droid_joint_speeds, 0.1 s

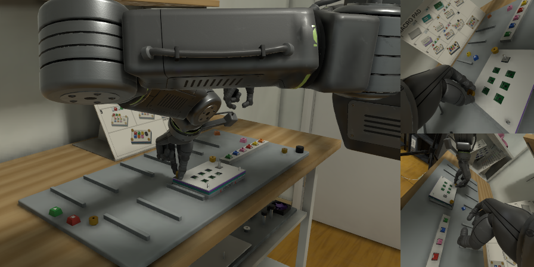R joints 112 57 -119 120 105 -39 -15, 442 -127 139, 0 0 -100, 34 94 0, 11, tips 15 23 90, 14 56 91, 6 36 62, -8 34 55, -18 33 50. L joints 92 53 -115 132 37 -55 73, 431 117 49, 0 0 -100, -90 44 0, 9, tips 9 -27 106, 23 -46 107, 8 -51 105, -8 -35 52, -19 -34 48. Torso joints 670. Base. Camera -41 673 361, 58 -76 -30, -79 -61 3

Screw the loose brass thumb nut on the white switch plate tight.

[0.00, 0.00, 0.00, 0.00, 0.00, 0.00, 0.00, 0.87, 0.000, 0.000, 0.000, 0.000, 0.000, 0.000, 0.000, 0.000, 0.000, 0.000, 0.000, 0.000, 0.000, 0.000, 0.000, 0.00, 0.00, 0.00, 0.00, 0.00, 0.00, 0.00, 0.84, 0.016, 0.003, 0.000, -0.007, -0.014, 0.001, -0.014, 0.008, -0.001, 0.000, 0.000, 0.000, 0.000, 0.000, 0.000, 0.000, 0.000, 0.000, 0.00]
